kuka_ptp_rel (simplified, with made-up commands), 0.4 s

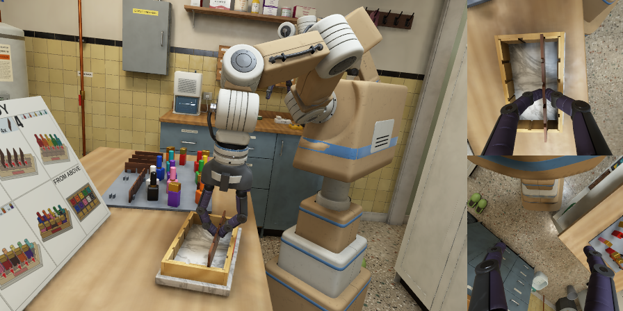R joints 162 -20 -115 72 -50 77 107, 279 50 1140, 0 0 -100, 0 100 0, 126, tips 0 -74 146, 0 74 147. L joints 51 140 -91 87 -59 37 82, -62 687 923, 8 -4 -100, -80 -60 -5, 0, tips 0 6 145, 0 -8 146. Torso joints 436. Base. Camera -418 1071 1223, 64 -72 -27, -73 -68 10

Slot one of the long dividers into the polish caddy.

R: PTP_REL {A1 0.02, A2 -0.15, A3 -0.05, A4 -0.16, A5 0.04, A6 0.10, A7 0.02}
L: PTP_REL {A1 1.16, A2 -1.55, A3 -2.01, A4 -1.74, A5 0.68, A6 0.47, A7 -0.76}
L: GRIP(0.2)
